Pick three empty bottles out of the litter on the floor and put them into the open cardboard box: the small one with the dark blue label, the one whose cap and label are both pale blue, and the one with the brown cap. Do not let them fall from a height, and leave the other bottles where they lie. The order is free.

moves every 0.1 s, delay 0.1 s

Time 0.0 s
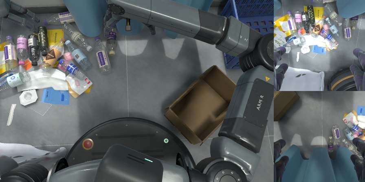C576 R493703363500600500400500495151t522413676i522587676m478587676r478413676e588652312 L385696360500600500600500505151t522588676i522412676m478412676r478588676e352645260

hold
R500503500 L500502500
R500509500e500509500 L500509500e500509500
R500518500e500518500 L500518500e500518500
R500524500e500523500 L500524500e500523500
R500525500e500523500 L500525500e500523499
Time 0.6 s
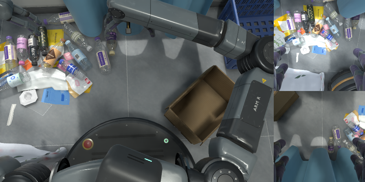C576 R493709363500600500400500495151t522413676i522587676m478587676r478413676e588656312 L385702360500600500600500505151t522588676i522412676m478412676r478588676e352649260

R500524500e501523500 L500525500e500523499
R500521500e500522500 L500521500e500522500
R500514500e500518500 L500513500e500519500
Re500510501
hold
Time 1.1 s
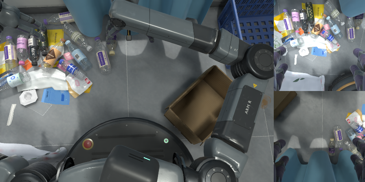C576 R493719363500600500400500495151t522413676i522587676m478587676r478413676e588668312 L385713360500600500600500505151t522588676i522412676m478412676r478588676e352661260

L500500500
hold
hold
R515500500 L499511500500502501500t500495500i500505500m500505500r500495500
R531500501 L499522501501504502500t500488500i500512500m500512500r500488500
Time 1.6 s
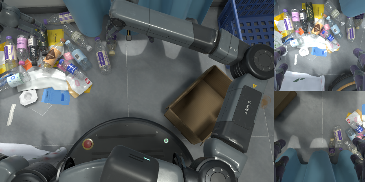C576 R494719363500600500400500495151t522413676i522587676m478587676r478413676e588668312 L385713360500600500600500505151t522588676i522412676m478412676r478588676e352662260

R542500502 L499531501501505503500t500488500i500512500m500512500r500488500
R548500502e533499479 L498536502502507503500t500491500i500511500m500511500r500489500
R552500502e535498476 L498541502502508504500t500494500i500511500m500511500r500489500
R553500502e533499474 L498542502501508504500t500495500i500511500m500511500r500489500
R554500502 L498542502501507504500t500495500i500511500m500511500r500489500
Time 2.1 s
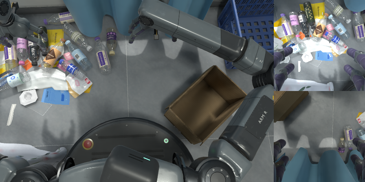C576 R519719364500600500400500495151t522413676i522587676m478587676r478413676e604669302 L384733361494600502600506492122t522572676i522431676m478431676r478569676e352666260

R553500502 L498543502502507504500t500493500i500511500m500511500r500489500
R553500502 L498543502502508504500t500492500i500511500m500511500r500489500
R553500502 L498543502501508504500t500492500i500511500m500511500r500489500e502505505
R553500502 L498542502501508504500t500491500i500512500m500512500r500488500
R553500503 L498541503502508505500t500491500i500510500m500510500r500490500
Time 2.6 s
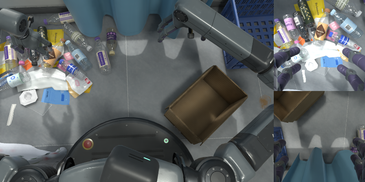C576 R548719365499600500400499495151t522413676i522587676m478587676r478413676e619669287 L383756363487599505597514478095t522561676i522447676m478447676r478553676e353670262

R553500503 L497543502501507505500t500491500i500505500m500505500r500495500
R554500502 L497542502501507504500t500491500i500503500m500503500r500496500
R553500502 L498541502501508504500t500491500i500502500m500502500r500498500
R552500502e512497479 L498539502501507504500t500495499i500512498m500512498r500488498
R548500502e509496482 L499535502501506504500t500498500i500501500m500501500r500499500
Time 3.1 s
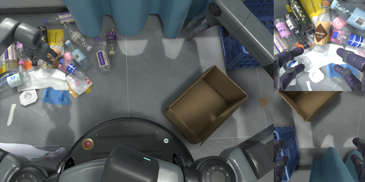C576 R578719367499600500400499495151t522413676i522587676m478587676r478413676e628670274 L381780364479597508591522465073t522547676i522455676m478455676r478545676e356676267

R543499501 L498531501500506503500t500493499i500508499m500508499r500492499
R536500501 L498527501500505503500t500498500i500495501m500495501r500505501
R529500501 L498521501501504502500e505503508
R517500501 L500512500e503500505
Le500501500
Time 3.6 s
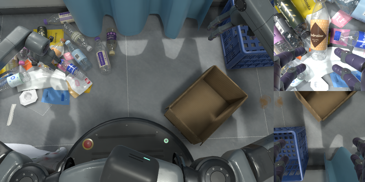C576 R598720368500600500400500495151t522413676i522587676m478587676r478413676e632669266 L380794365475596510586527457067t522543676i522457676m478457676r478543676e359680272

L500500500500500500500
hold
L500501501
L497511502
L494522503
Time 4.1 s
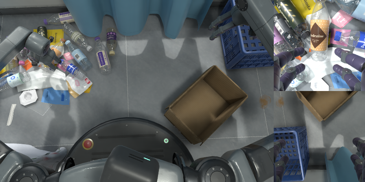C576 R598719368500600500400500495151t522413676i522587676m478587676r478413676e632669266 L380795365475596511586527457069t522544676i522456676m478456676r478544676e359680273

L492528504500499500500
L492529504
L493527503
L494523502
L496517502
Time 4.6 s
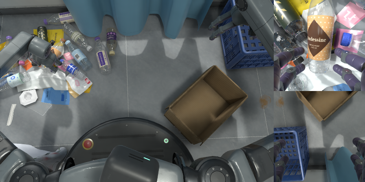C576 R598719368500600500400500495151t522413676i522587676m478587676r478413676e632669266 L376810367475596510586527457069t522544676i522456676m478456676r478544676e364687277

L497512502
L498506501
hold
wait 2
Lt500496500i500504500m500504500r500496500
Lt500495500i500505500m500505500r500495500
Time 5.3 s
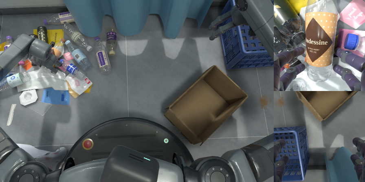C576 R598719368500600500400500495151t522413676i522587676m478587676r478413676e632669266 L374815368475596510586527457069t522544676i522456676m478456676r478544676e365690278

Li500505500m500505500r500495500
Lt500495500i500505500m500505500r500495500
Lt500495500i500505500m500505500r500495500
Lt500501500i500506500m500501500r500495500
Lt500498500i500504499m500504499r500496499
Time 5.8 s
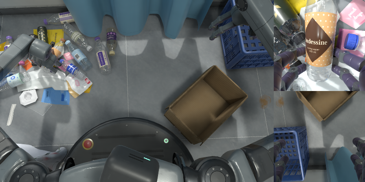C576 R598719368500600500400500495151t522413676i522587676m478587676r478413676e632669266 L374815368475596510586527457057t522538676i522461676m478461676r478538676e365690278

Lt500495499i500508498m500509498r500492498
Lt500490498i500512497m500513497r500488497
Lm500513497r500487497
L501498499
L504486498
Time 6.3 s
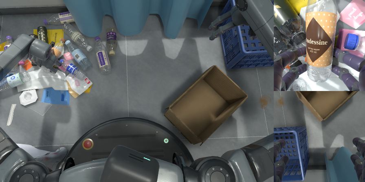C576 R598719368500600500400500495151t522413676i522587676m478587676r478413676e632669266 L374815368475596510586527457054t522537676i522464676m478463675r478536676e365689278

L508472497r500489498
L513461494m500511498
L518456491500500499500
L527459486499499498500
L536466480499498496500e491485489
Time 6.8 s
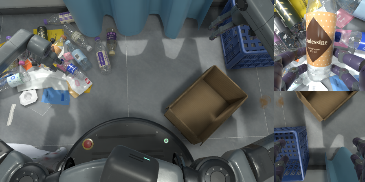C576 R598719368500600500400500495151t522413676i522587676m478587676r478413676e632669266 L381797364476596511586527457053t522536676i522464676m478463675r478536675e360682273

L541474476499498496500e493488491
L543478474499498495500e495492493
L544482473498498495500
L544483473498498495500
L545483473498497495500
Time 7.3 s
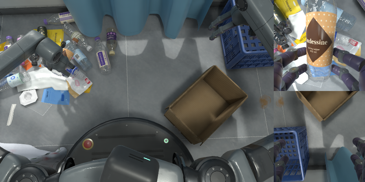C576 R598719368500600500400500495151t522413676i522587676m478587676r478413676e632669266 L405784351483598509590519460053t522536676i522464676m478463675r478536675e356677268

L545483473498497495500
L545483473498498495500
L544483473498498495500
L544482474499498495500
L544483474499497495500e504497508
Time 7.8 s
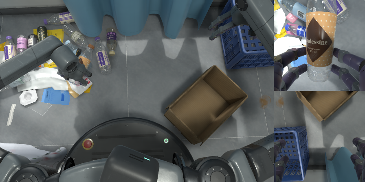C576 R598719368500600500400500495151t522413676i522587676m478587676r478413676e632669266 L429774336491599507593510464053t522536676i522464676m478463675r478536675e356676268

L544483473498497495500e507496512
L544483473498498495500
L544483473498498495500
L544483473498498495500
L544483474499498495500
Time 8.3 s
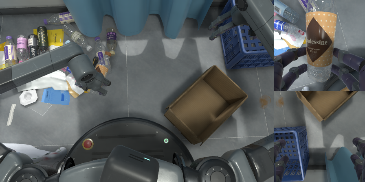C576 R598719368500600500400500495151t522413676i522587676m478587676r478413676e632669266 L454765321500600504595501469053t522536676i522464676m478463675r478536675e360675274

L544482474499498495500
L544483474498498495500
L545484476498498495500e520500524
L547486477498498494500e526500526
L548487480499497494500e530501527
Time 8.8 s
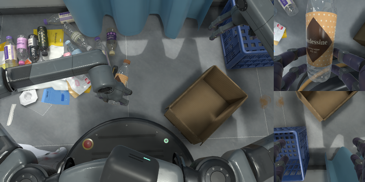C576 R598719368500600500400500495151t522413676i522587676m478587676r478413676e632669266 L479755307509600502596492473053t522536676i522464676m478463675r478536675e369676286

L549489482498497495500
L551490485498498495500
L552492487498498494500
L552493490499498494500
L553495493499498495500
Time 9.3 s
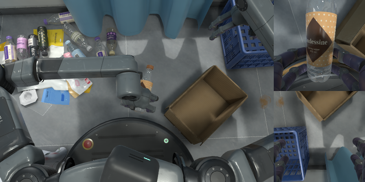C576 R598719368500600500400500495151t522413676i522587676m478587676r478413676e632669266 L508750299518598500596483478053t522536676i522464676m478463675r478536675e388678301

L554497495499498495500
L554499497499498494500
L553500500498497494500
L553501501498497494500
L554501501499498494500
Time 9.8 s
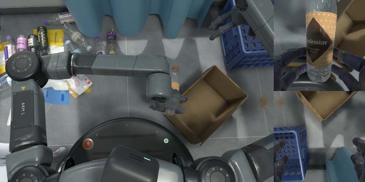C576 R598719368500600500400500495151t522413676i522587676m478587676r478413676e632669266 L538749297526597497595474483053t522536676i522464676m478463675r478536675e413683311

L554501501499498494500
L554501502499498495500
L554501502499498495500
L553501502499497494500
L548501502499497494500
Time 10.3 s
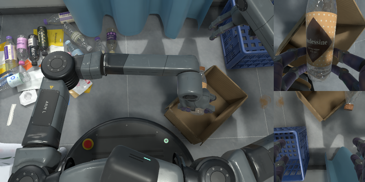C576 R598719368500600500400500495151t522413676i522587676m478587676r478413676e632669266 L568749298534594495593466488053t522536675i522464676m478463675r478536675e438687313

L543501502499498495500
L537501502500499496500
L529501502500499496500
L516501502
hold
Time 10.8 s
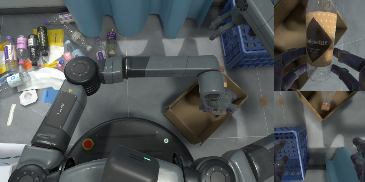C576 R598719368500600500400500495151t522413676i522587676m478587676r478413676e632669266 L589750298540591494591459492053t522536675i522464676m478463675r478536675e456690309

hold
L499500501
hold
hold
L499513502
L498528504
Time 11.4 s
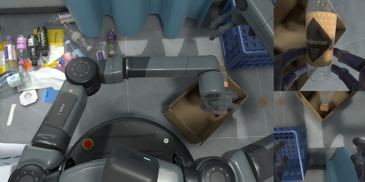C576 R598719368500600500400500495151t522413676i522587676m478587676r478413676e632669266 L589750298541591494591459491053t522536675i522464676m478463675r478536675e456690309

L498541504500499500500
L498548502
L499551501
L500552501
L500552500
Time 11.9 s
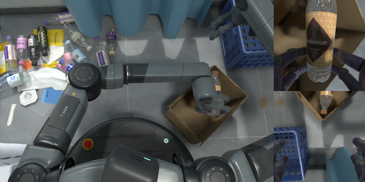C576 R598719368500600500400500495151t522413676i522587676m478587676r478413676e632669266 L588772300541591494591459492053t522536675i522464676m478463675r478536675e456699306

L500551499
L500548500
L499543500
L499536500
L500530500
